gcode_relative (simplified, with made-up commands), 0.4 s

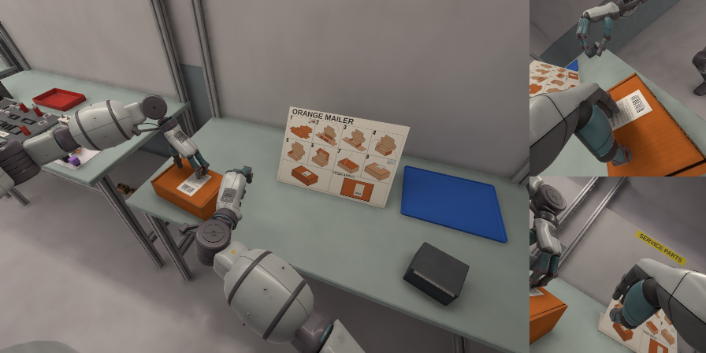R 695 -125 182, 74 8 -67, 67 6 74, 18, tips 21 39 153, 30 77 154, 6 77 154. L 765 145 103, 2 6 -100, 12 99 6, 79, tips 21 -8 154, 30 -108 154, 6 -107 154. Base. Camera 220 -422 772, 64 30 -71, 39 -92 -3

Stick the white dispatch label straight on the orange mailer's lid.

T1 G91 G1 X0.0 Y0.0 Z0.0 A0.0 B0.0 C0.0 S18.5
T2 G91 G1 X-4.2 Y12.5 Z39.8 A-0.9 B0.1 C1.7 S92.1
T2 M100 (thumb) 0.0 4.6 0.0
T2 M100 (index) 0.0 -6.3 0.5
T2 M100 (middle) -0.9 -7.7 0.7
